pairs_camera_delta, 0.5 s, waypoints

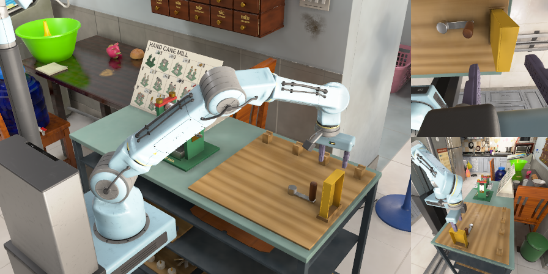R 346 60 1358, 2 85 52, 85 25 -46, 57. Base. Camera 955, -3 -86 -52

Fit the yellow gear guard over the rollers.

position x=+19 y=+16 z=-12 rotation rx=-0.1 ry=+7.8 rz=+4.5 | base forward=+0 left=+0 turn_left=+0.0
